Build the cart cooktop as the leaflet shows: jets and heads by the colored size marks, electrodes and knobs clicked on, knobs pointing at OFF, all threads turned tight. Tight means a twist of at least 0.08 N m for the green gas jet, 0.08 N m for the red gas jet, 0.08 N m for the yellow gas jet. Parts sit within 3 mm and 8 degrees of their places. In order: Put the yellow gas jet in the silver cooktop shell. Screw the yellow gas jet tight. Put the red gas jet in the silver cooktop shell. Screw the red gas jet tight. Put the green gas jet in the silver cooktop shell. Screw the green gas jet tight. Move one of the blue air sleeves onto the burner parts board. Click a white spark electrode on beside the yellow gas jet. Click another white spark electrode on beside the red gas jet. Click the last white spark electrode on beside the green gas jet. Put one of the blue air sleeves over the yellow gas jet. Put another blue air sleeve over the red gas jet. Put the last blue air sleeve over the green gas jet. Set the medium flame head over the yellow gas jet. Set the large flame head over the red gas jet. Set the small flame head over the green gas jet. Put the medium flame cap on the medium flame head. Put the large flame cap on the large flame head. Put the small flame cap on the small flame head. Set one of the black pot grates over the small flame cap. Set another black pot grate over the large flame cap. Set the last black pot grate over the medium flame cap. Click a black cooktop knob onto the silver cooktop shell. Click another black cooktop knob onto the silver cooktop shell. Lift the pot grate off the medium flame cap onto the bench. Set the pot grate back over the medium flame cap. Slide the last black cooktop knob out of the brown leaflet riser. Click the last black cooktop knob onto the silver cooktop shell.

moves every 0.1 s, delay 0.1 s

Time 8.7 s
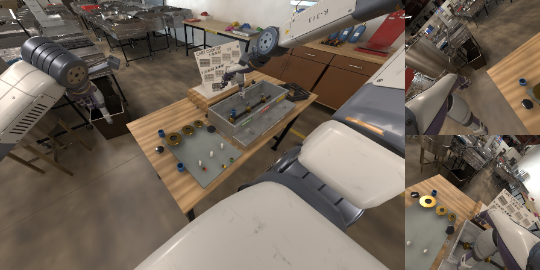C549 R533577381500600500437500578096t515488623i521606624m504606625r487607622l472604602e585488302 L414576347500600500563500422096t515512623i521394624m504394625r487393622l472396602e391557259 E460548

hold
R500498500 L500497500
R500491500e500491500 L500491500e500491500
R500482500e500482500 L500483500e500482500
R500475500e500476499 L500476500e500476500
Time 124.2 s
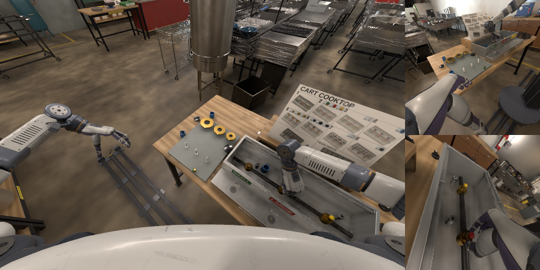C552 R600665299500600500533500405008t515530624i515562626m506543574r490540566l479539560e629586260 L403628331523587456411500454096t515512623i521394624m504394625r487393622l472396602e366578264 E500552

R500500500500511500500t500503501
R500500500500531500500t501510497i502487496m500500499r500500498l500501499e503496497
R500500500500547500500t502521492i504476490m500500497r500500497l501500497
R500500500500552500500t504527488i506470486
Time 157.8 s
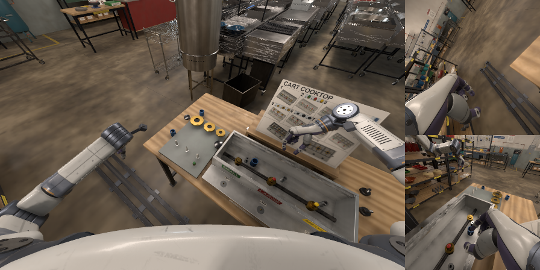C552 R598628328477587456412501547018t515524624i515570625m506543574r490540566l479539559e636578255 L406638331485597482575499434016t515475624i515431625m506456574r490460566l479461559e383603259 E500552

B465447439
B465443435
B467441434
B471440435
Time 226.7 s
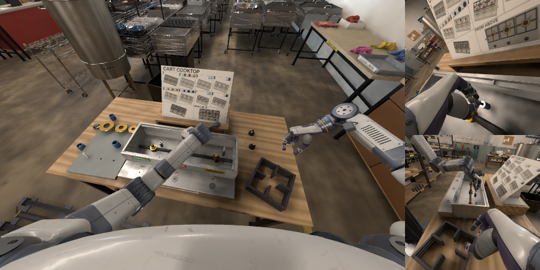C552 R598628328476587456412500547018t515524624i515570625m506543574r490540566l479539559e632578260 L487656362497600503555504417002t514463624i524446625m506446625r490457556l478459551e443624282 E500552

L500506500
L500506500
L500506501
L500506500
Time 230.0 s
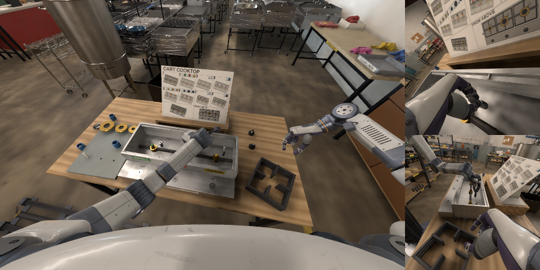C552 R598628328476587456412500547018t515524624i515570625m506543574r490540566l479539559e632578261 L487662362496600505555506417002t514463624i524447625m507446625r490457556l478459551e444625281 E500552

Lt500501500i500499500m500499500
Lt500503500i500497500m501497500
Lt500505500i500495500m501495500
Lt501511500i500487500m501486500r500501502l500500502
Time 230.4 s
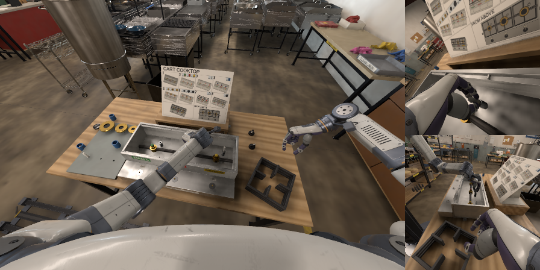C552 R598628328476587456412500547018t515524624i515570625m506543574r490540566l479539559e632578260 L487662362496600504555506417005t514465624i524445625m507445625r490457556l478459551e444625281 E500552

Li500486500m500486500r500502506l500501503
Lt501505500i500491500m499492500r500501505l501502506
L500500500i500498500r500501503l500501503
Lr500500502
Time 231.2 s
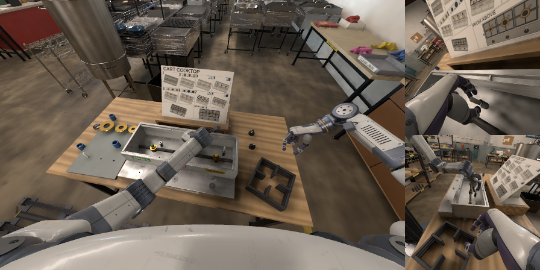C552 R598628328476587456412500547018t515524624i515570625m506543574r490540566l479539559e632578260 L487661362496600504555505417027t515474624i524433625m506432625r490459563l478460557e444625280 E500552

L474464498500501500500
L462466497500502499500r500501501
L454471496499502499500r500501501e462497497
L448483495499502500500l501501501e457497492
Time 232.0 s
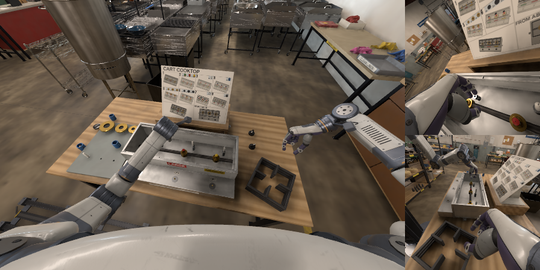C552 R598628328476587456412500548018t515524624i515570625m506543574r490540566l479539559e632578260 L455643359497600503551504414027t515474624i524433625m506432625r490460566l479461560e418623276 E500552

L444500495499503499500e458489478
L443500495499503499500e458486477
L443500495500503500500e460485476
L443501494500502500500e464484476
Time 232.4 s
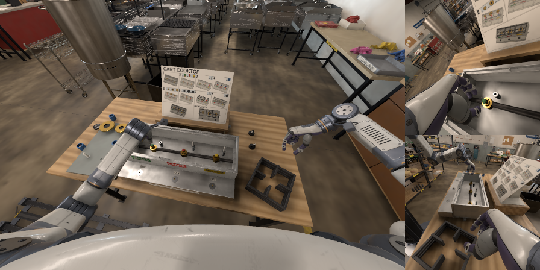C552 R598628328476587456412500548018t515524624i515570625m506543574r490540566l479539559e632578260 L429643357498600502546503412027t515474624i524433625m506432625r490460566l479461560e401619267 E500552

L443501495500502500500
L442500495499503500500
L444500495499503499500
L443500495500503499500
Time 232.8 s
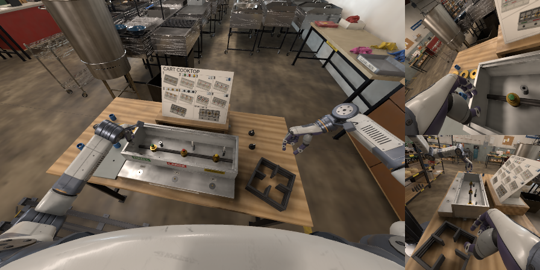C552 R598628328476587456412500548018t515524624i515570625m506543574r490540566l479539559e632578260 L408643356498600502543503410027t515474624i524433625m506432625r490460566l479461560e387612258 E500552

L443500495500503500500
L443500494500503500500
L443500495500502500500
L444500495500502500500
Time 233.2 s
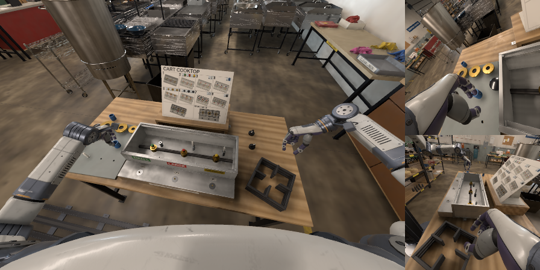C552 R598628328476587456412500548018t515524624i515570625m506543574r490540566l479539559e632578260 L382643354499600501539502408027t515474624i524433625m506432625r490460566l479461560e376603250 E500552

L443500495499503500500
L443502495499503500500
L444505495500503500500
L447514495500502500500
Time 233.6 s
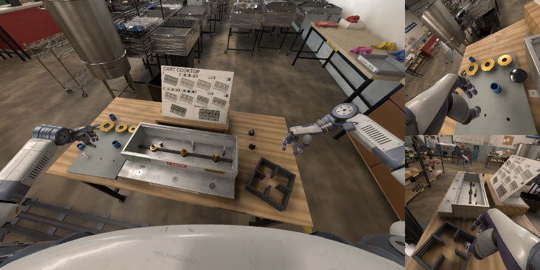C552 R598628328476587456412500548018t515524624i515570625m506543574r490540566l479539559e632578260 L361643353500600500536501407027t515474624i524433625m506432625r490460566l479461560e370595247 E500552

L450523495500502500500
L458532496
L466535497500501500500
L476531498
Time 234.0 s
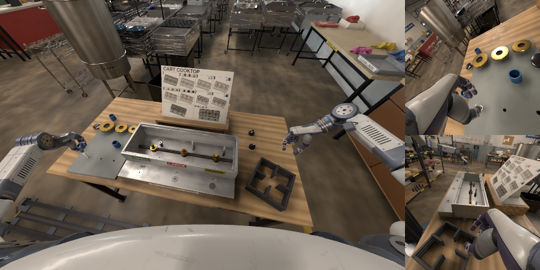C552 R598628328476587456412500547018t515524624i515570625m506543574r490540566l479539559e632578260 L339654351501600500533500406027t515474624i524433625m506432625r490460566l479461560e370594249 E500552

L483522499
L492512499
L497504499
hold
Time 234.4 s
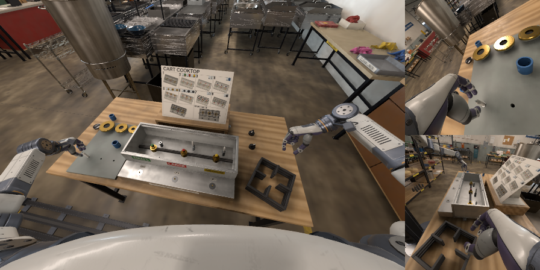C552 R598628328476587456412500547018t515524624i515570625m506543574r490540566l479539559e632578260 L333662350501600500532500405027t515474624i524433625m506432625r490460566l479461560e373597254 E500552

hold
L500509501500501501500
L500518501t500497500i500504500m500505500
L500522500
L500518500i500504500m500505500
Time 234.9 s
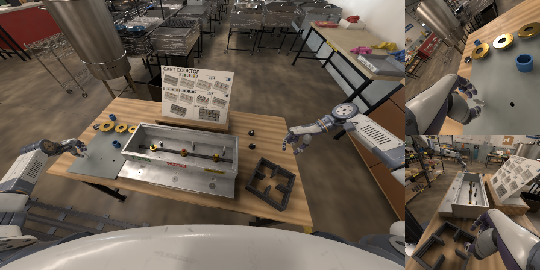C552 R598628328476587456412500547018t515524624i515570625m506543574r490540566l479539559e632578260 L333665350500600500532500405025t515474624i524433625m506433625r490460566l479461560e374598256 E500552

L500511500t500497501i500504500m500505500
Li500504500m500505500
L500500500t500497500i500505500m500505500
Lt500495500i500505500m500505500
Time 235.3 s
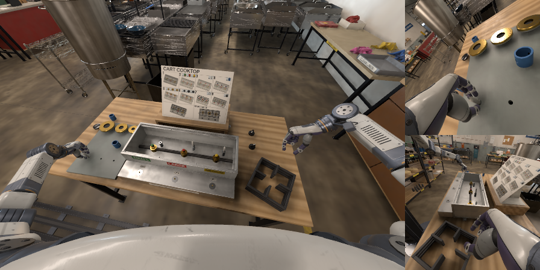C552 R598628328476587456412500547018t515524624i515570625m506543574r490540566l479539559e632578260 L333670350500600500532500405016t515470625i524439625m506440625r490460566l479461560e376600257 E500552

Lt500495500i500505500m500505500
Lt500495500i500505500m500505500
Lt500495500i499505500m500505500
Lt500496499i499502499m500501499
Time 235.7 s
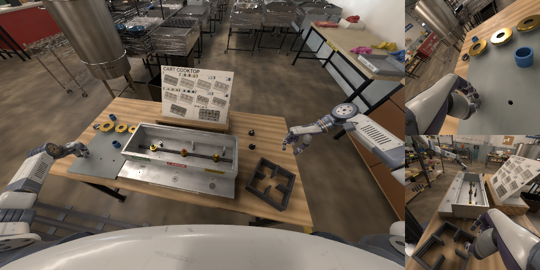C552 R598628328476587456412500547018t515524624i515570625m506543574r490540566l479539559e632578260 L333670350499600500532500405006t515466625i524444626m506446626r490460566l479461560e376600257 E500552

Lt501489496i498504498m500504497r500499498l500499498
Lt501483494i498507497m499506496r500500497l501500497
L500499500t501483494i498508497m499507496
L500490500t501483494i498510496m499508496r500500497l501500497
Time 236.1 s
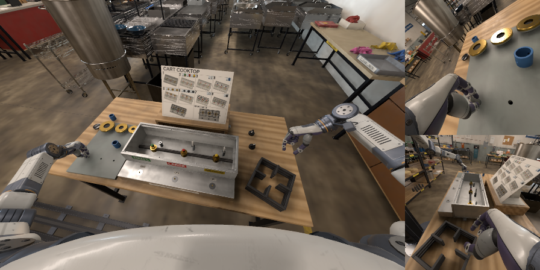C552 R598628328476587456412500547018t515524624i515570625m506543574r490540566l479539559e632578260 L333670350499600500532500405004t516464624i524444626m507446625r490460565l479461559e376600257 E500552

L501478500i498511496r500500497
L507466501m500507497l500500497
L515458503r500500497l500500498
L524456504
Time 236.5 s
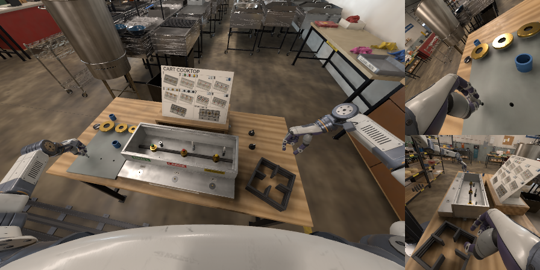C552 R598628328476587456412500547018t515524624i515570625m506543574r490540566l479539559e632578260 L333664350499600500532500405001t515463624i524444626m506448624r491460561l479461555e373597254 E500552

L532456506m500504498r500499497l500499498
L539460507e490485492
L543464509
L547473509i497512495r499499498l500499499
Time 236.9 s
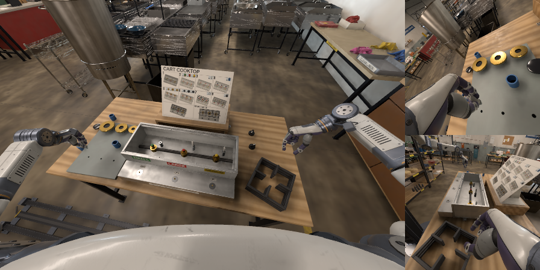C552 R598628328476587456412500547018t515524624i515570625m506543574r490540566l479539559e632578260 L344646352499600501532501405000t515462624i525444626m506450624r491460558l479460553e368591248 E500552

L550481510
L553490511
L555496511t502485495m499503499r500498499l500499499
L556499511
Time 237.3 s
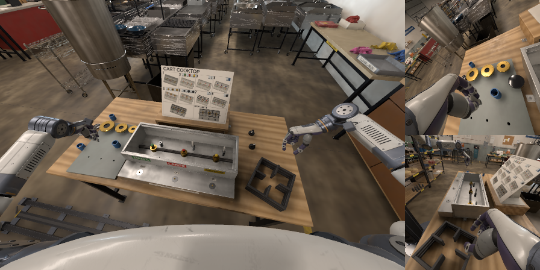C552 R598628328476587456412500547018t515524624i515570625m506543574r490540566l479539559e632578260 L364636356499600500532501405000t515462624i525445626m506450624r490459557l479459552e369592250 E500552

L556500511
L555500510
L556501510
L556500511t504486495i496512495
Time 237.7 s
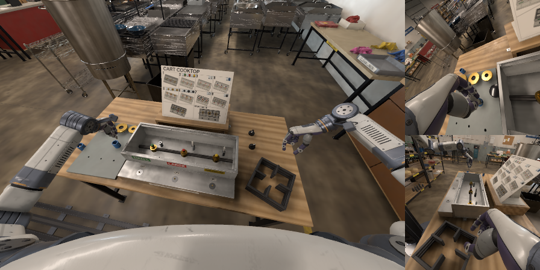C552 R598628328477587456412500547018t515524624i515570625m506543574r490540566l479539559e632578260 L390636360499600500532500405000t514461624i525445626m506450624r490457556l478458551e376600257 E500552

L556501511
L555503511
L555507510
L551517510
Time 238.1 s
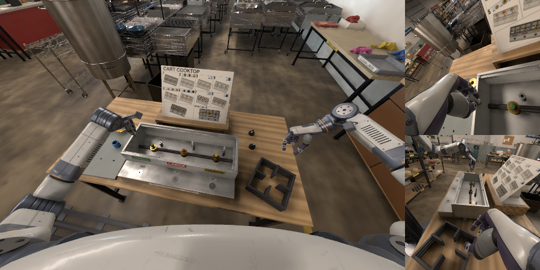C552 R598628328477587456412500547018t515524624i515570625m506543574r490540566l479539559e632578260 L413636364499600500532500405000t514461624i525445626m505450624r490457556l478458551e386608267 E500552

L545527509t505486495i496513495m500502499
L538534507
L531536505
L519532503
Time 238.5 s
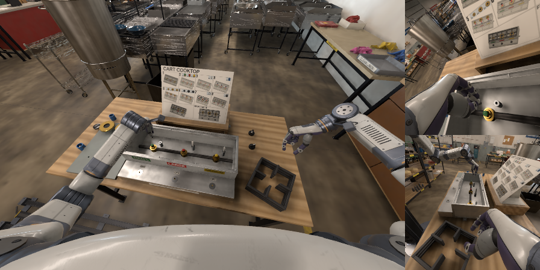C552 R598628328477587456412500547018t515524624i515570625m506543574r490540566l479539559e632578260 L432646368499600500532500405000t514461624i525444626m505450624r490457556l478458551e399615273 E500552

L509524501e507505498
L502513500t505486495i496514494e500501498
L500505500
L499501500
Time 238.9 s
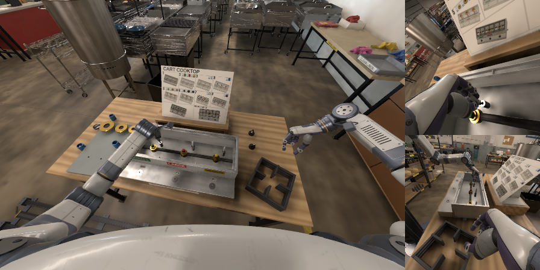C552 R598628328476587456412500547018t515524624i515570625m506543574r490540566l479539559e632578260 L437656368499600500532500405000t514461624i525444626m505450624r490457556l478458551e403618273 E500552

Lt505489496i496513494m501500500
L500500500501500500500t505491497i496511495m501498501
L499501499506500498500
L498502497510500497500
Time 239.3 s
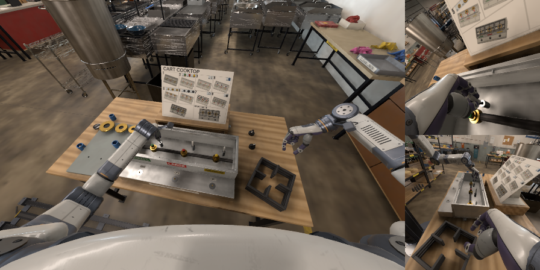C552 R598628328476587456412500547018t515524624i515570625m506543574r490540566l479539559e632578260 L437656368499600500532500405000t515461624i525444626m506450624r490457556l478458551e403618273 E500552

L498503497508500498500
L500503499t504490496i497513495
L501505500t503489496
L501507500i497514495
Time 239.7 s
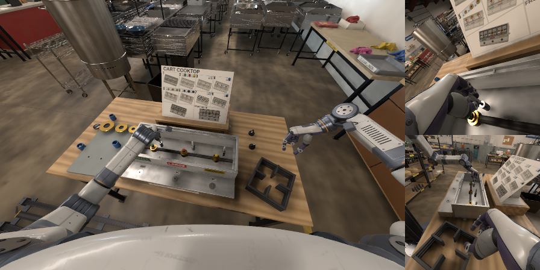C552 R598628328476587456412500547018t515524624i515570625m506543574r490540566l479539559e632578261 L437657368502599510532509406000t516461624i524443626m506450624r490457556l478458551e402619268 E500552

L500507500i496514494
L500506500
L500505500i496514494
L500505500i497513495
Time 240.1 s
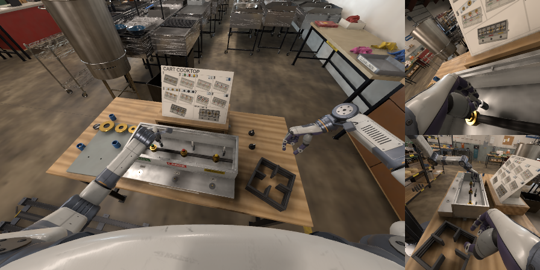C552 R598628328476587456412500547018t515524624i515570625m506543574r490540566l479539559e632578260 L437660368502599510532509406000t516461624i524443626m506450624r490457556l478458551e402620267 E500552

L500505500
L500504500
L500502500t503488496i497515494
Lt503486495m500499501
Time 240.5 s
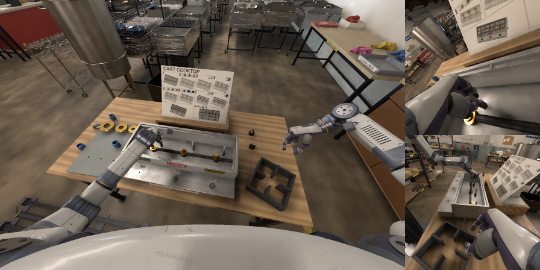C552 R598628328476587456412500547018t515524624i515570625m506543574r490540566l479539559e632578260 L437662368502599510532509406000t516461624i524443626m506450624r490457556l478458551e403620267 E500552

hold
L500502500499500499500t503484494i496518492m500500501
L499502501497500496500t504480491i495520491m500503499
L497502502496500492500t504479491
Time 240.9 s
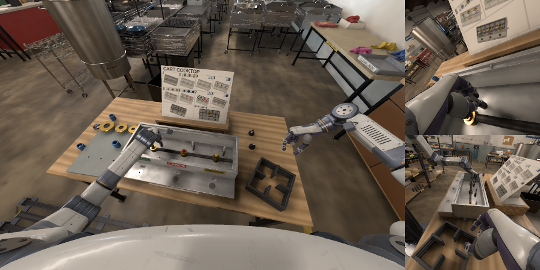C552 R598628328476587456412500547018t515524624i515570625m506543574r490540566l479539559e632578260 L437662368503599510532509406000t516461624i525444626m506450624r490457556l478458551e403620267 E500552

L497504502496500493500t503477490i495513495m499509494
L498506501
L499508500
L498510501
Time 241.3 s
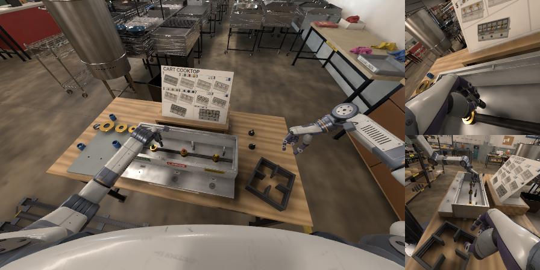C552 R598628328476587456412500547018t515524624i515570625m506543574r490540566l479539559e632578261 L437662369511599506532502405000t514459623i526446625m505452623r490457556l478458551e402619268 E500552

L498511502
L497512502
L497511502
hold
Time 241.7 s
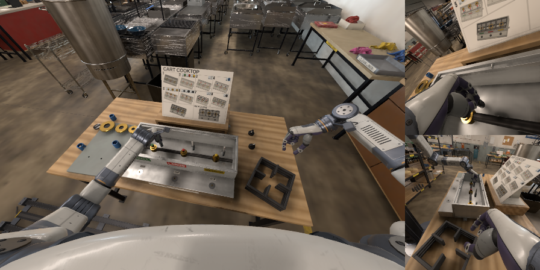C552 R598628328476587456412500547018t515524624i515570625m506543574r490540566l479539559e632578261 L437663369511599506532502405000t515458623i524450624m504453622r490457556l478458551e402620268 E500552

L497510502
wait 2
L498508501501500501500
L499506500502500503500
L500503500503500504500
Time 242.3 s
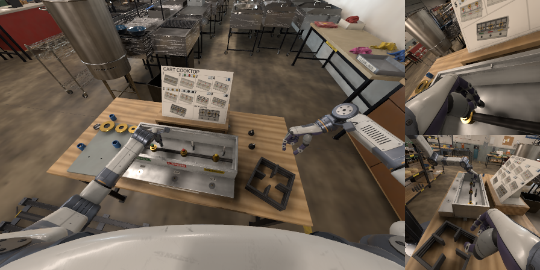C552 R598628328476587456412500547018t515524624i515570625m506543574r490540566l479539559e632578261 L437663369510599507532503405000t515458623i525450624m504453622r490457556l478458551e402620268 E500552

L501501500504500504500
L501501500
hold
L499503501
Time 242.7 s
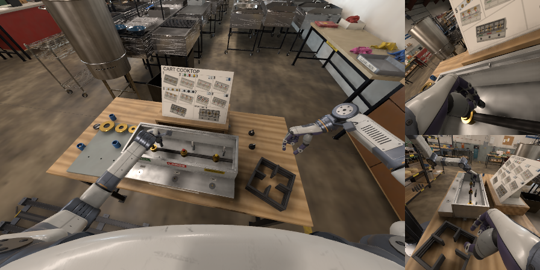C552 R598628328476587456412500547018t515524624i515570625m506543574r490540566l479539559e632578261 L438663368506599512531509405000t515457622i524450624m504452622r490457556l478458551e402621265 E500552

L499505501
L499507501
L499509501500500501500
L499511502
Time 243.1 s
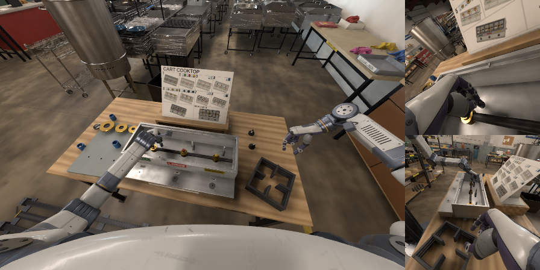C552 R598628328476587456412500547018t515524624i515570625m506543574r490540566l479539559e632578261 L438663368505599512531510406000t515456622i524450624m504452622r490457556l478458551e402621266 E500552

L499513502
L499513502
hold
hold
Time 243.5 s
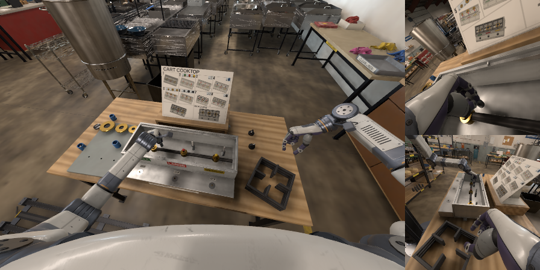C552 R598628329476587457412500547018t515524624i515570625m506543574r490540566l479539559e632578261 L438665368505599513531511406000t515456622i524451623m504453622r490457556l478458551e403622266 E500552

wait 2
L498509502t501490497i498504499m501503499
Lt500501500i500501500m500501500
L498508502t500502500i500498500m500498500
Lt500504499i500496499m499495500
Lt500510500i502487500m499485502r500501502l500501501
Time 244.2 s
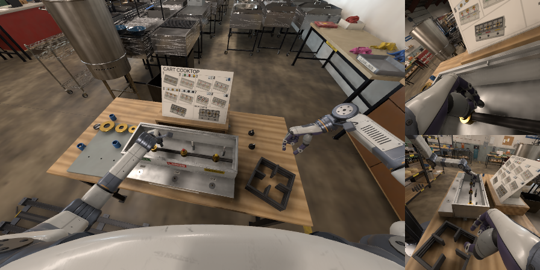C552 R598628328476587456412500547018t515524624i515570625m506543574r490540566l479539559e632578261 L438665368505599513531511406000t515459623i525450624m504454621r490457556l478458551e403622265 E500552

Lt500512501i501482501m500478504r500503503l501503503
Lt499511502i499480502m501474506r500502506l500501504
Li497483502m502473507r500501504l500501503
Lt500503501i498496501m502482504r500500503l500499504
